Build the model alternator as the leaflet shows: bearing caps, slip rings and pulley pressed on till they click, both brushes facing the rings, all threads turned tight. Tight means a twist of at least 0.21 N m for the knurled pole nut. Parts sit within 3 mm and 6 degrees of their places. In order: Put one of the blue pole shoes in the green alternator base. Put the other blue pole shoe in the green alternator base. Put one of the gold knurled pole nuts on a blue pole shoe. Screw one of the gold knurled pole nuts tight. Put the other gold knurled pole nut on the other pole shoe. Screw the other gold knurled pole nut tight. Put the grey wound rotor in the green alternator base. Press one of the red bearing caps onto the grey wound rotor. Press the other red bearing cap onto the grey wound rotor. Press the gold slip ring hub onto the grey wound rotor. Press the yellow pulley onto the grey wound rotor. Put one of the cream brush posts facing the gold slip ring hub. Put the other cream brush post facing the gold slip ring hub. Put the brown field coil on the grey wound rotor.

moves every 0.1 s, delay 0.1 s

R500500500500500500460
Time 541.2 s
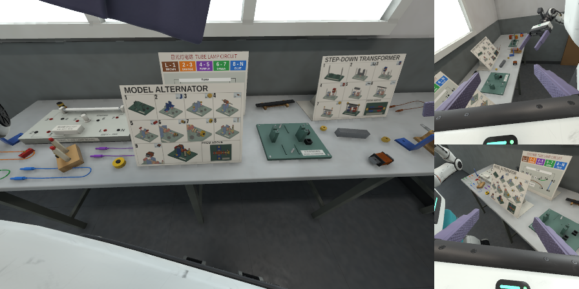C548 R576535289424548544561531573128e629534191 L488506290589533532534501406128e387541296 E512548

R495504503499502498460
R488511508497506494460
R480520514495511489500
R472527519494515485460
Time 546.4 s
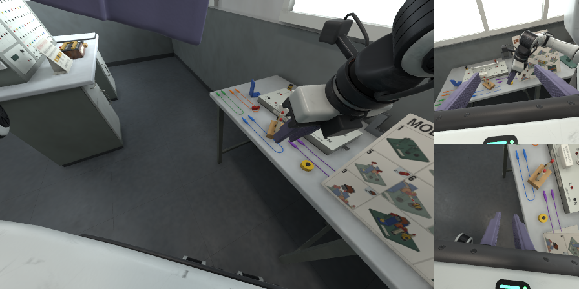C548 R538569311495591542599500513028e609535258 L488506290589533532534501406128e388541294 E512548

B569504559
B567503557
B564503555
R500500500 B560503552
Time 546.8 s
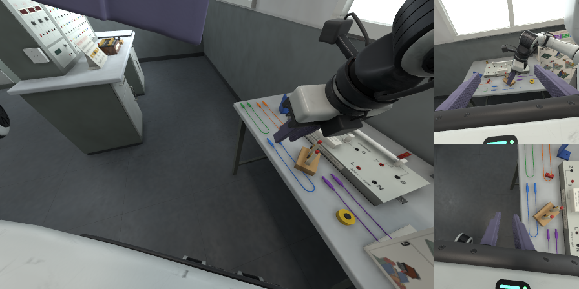C549 R538569311495591542599500513028e609535264 L488506290589533532534501406128e387541296 E512548

B556503548
B550502543
B544501537
B537501531
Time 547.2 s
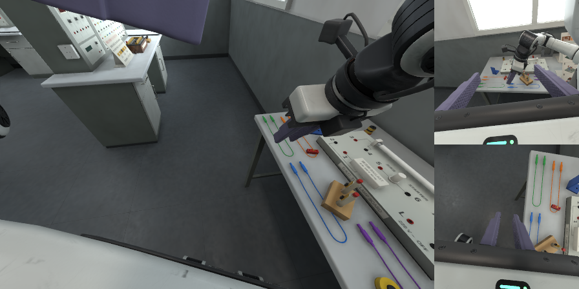C549 R538570311495591542599500513028e609535260 L488507290589533532534501406128e388541295 E512548

B529501525
R500499499 L500500499 B521500519
B513500512
hold
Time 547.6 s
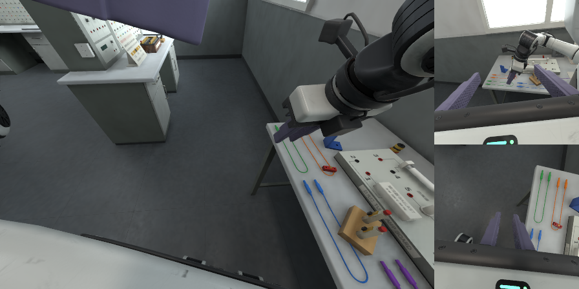C549 R538570311495591542599500513028e609535264 L488507290589533532534501406128e387541295 E512548

R501500499
hold
hold
hold
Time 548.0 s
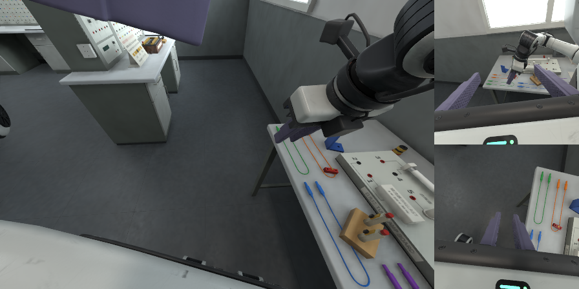C548 R539569311495591542599500513028e609535264 L488507290589533532534501406128e387541296 E512548

hold
hold
R512504506500502500500
R525508513500504500500
R539513519500506500500
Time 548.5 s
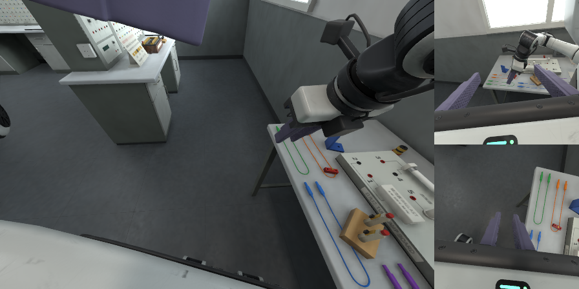C548 R541570312495591542599500512028e611536263 L488507290589533532534501406128e387541296 E512548

R549516523500508500500
R554517526500509500500
R555517527500509500500
R555516527501508500500
